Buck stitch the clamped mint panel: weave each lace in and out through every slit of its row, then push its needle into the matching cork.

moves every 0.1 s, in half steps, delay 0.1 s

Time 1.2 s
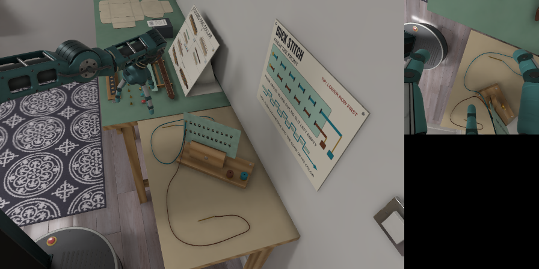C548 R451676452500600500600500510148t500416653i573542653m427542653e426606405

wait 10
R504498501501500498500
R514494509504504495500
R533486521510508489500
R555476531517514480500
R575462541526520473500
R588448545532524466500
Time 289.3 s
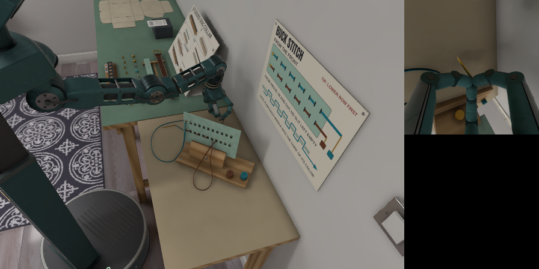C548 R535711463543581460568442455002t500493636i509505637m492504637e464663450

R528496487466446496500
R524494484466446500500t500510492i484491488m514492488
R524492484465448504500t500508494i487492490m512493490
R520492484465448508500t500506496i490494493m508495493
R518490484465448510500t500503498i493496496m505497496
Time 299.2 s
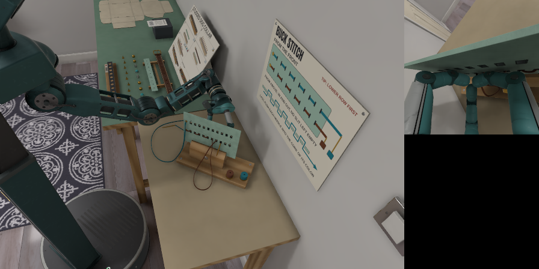C548 R530686412512565425463573558009t500486636i509505635m489507636e458683442

Ri506504502
Ri506504502
Ri506503503
hold
R498502502
R501504508i505503504
R504502517
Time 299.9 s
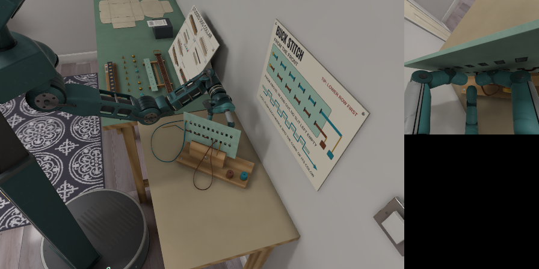C548 R530686413512565425463573558016t500484636i515508636m486508637e458682442

R508500521i500500501
R507494529i497498498
R506484535
R509470527507504495500
R517456508518508486500
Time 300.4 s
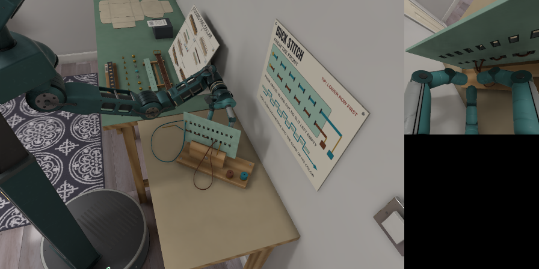C548 R531685419512565425462573557017t500483636i516509637m486508637e460677446

R527444489526514479500
R533434477533518471500
R537430472540522468500
R538434466546524467500
R538442462548524467500
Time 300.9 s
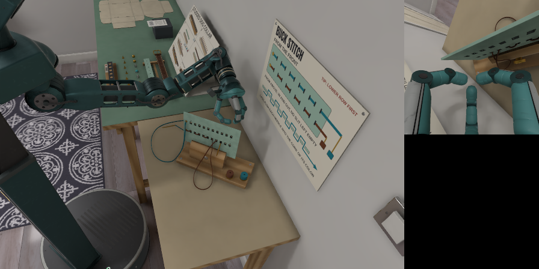C548 R539671417518579441486561578017t500484636i515509637m486508637e468659443

R536454460548524467500
R535468457550524469500
R533480457549526471500
R530492459551528473500
R529504459551528475500
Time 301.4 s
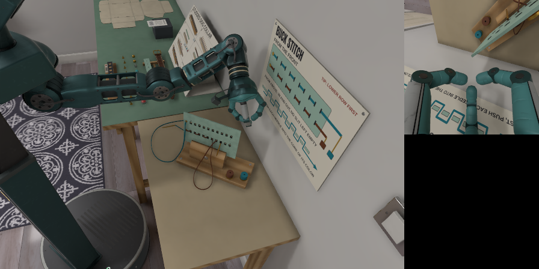C548 R549660407534591474520520596017t500484636i515509637m486508637e474640429

R526514461551528477500
R526522463552530479500
R522528464552530481500
R518534466552532483500
R515538469552534485500
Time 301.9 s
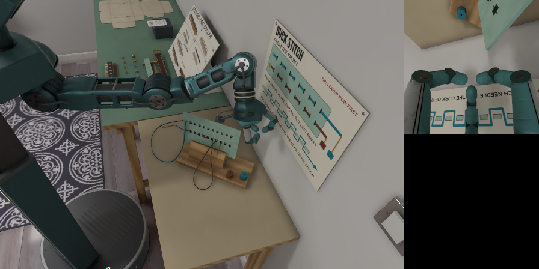C548 R557664398550587505545469584017t500484636i515509637m486508637e476636411

R511538471551534489500
R507540473553534492500
R505540474553536494500
R501542474553536498500
R499540476552536500500
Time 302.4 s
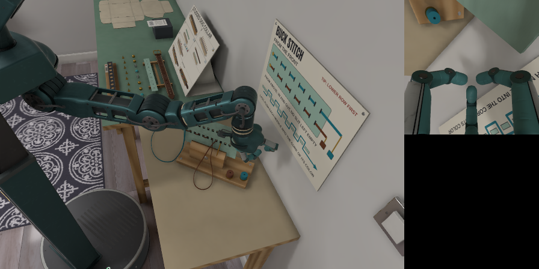C548 R560675391563573525561433542017t500484636i515509637m486508637e474643396

R494538477550536501500
R492538479550536503500
R488538481552536505500
R486534482553536508500
R484532484551534511500
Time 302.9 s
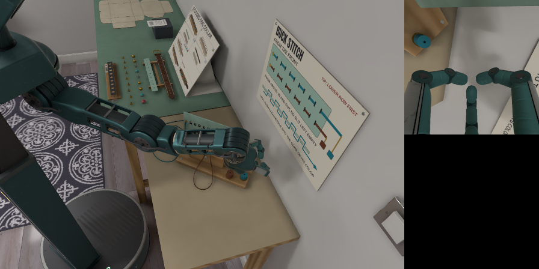C548 R559685385572561534568428485017t500484636i515509637m486508637e469654385

R481532486551532513500
R477530490553530516500
R475528493552530518500
R472526495552528522500
R470524499554526524500
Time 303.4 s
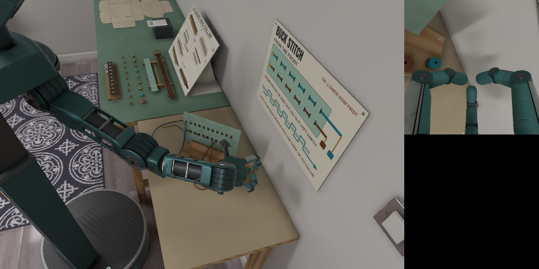C548 R553693382576553538563457435017t500484636i515509637m486508637e463665378

R468520503554522526500
R465516506554518526500
R463512512553516528500
R458508518553512532500
R455502523553506534500
